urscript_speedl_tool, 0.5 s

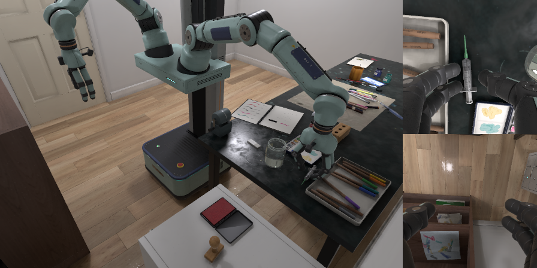R -503 486 982, 0 100 0, 65 0 -76, 107, tips 0 -66 177, 15 64 178, -15 64 178. L 384 661 680, 0 100 0, -76 0 65, 26, tips 0 25 176, 15 -24 178, -15 -24 178. Camera 1443, -1 59 81, 100 1 0

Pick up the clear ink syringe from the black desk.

speedl(in_tool([0.000, 0.000, 0.000, 0.00, 0.00, 0.00]), a=5) # right
rq_move(75) # right
set_thumb([0.000, 0.000, 0.000]) # right
set_index([0.000, 0.000, 0.000]) # right
set_middle([0.000, 0.000, 0.000]) # right
speedl(in_tool([0.001, 0.001, 0.024, 0.00, 0.00, 0.00]), a=5) # left
rq_move(212) # left
set_thumb([0.000, 0.000, 0.000]) # left
set_index([0.000, 0.000, 0.000]) # left
set_middle([0.000, 0.000, 0.000]) # left
